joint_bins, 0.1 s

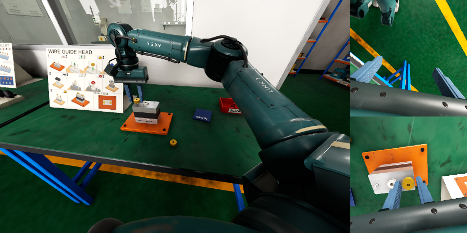R joints 110 18 -95 65 -73 98 -101, 548 -99 118, 0 0 -100, 51 86 0, 32. L joints 25 133 1 111 138 -100 16, 264 388 240, 0 0 -100, 0 100 0, 110. Torso joints 242. Base. Head -28 37. Camera 106 -41 344, 71 -37 -60, -47 -88 0

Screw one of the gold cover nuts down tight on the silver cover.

126 128 132 128 125 130 83 75 128 128 128 128 128 128 128 255 128 128 128 128 128 128
